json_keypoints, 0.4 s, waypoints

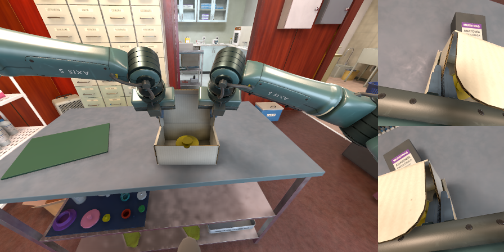R 533 -85 174, 57 -4 -82, -8 -100 -1, 3. L 526 100 175, 57 5 -82, 10 -99 1, 3. Base. Head 0 34. Camera 118 0 407, 82 0 -57, 0 -100 0
{"right": {"points": [463.7, -81.1, 272.5, 533.5, -74.1, 174.5, 531.8, -96.7, 174.2]}, "left": {"points": [458.2, 93.5, 273.3, 527.5, 88.6, 174.9, 525.2, 111.2, 174.7]}, "base": [0.0, 0.0, 0.000], "head": [0.000, 0.601]}

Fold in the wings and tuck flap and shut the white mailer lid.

{"right": {"points": [410.5, -80.9, 210.5, 511.0, -73.4, 144.1, 509.1, -98.4, 143.2]}, "left": {"points": [402.9, 92.8, 212.4, 503.2, 87.1, 145.6, 500.8, 111.9, 144.6]}}
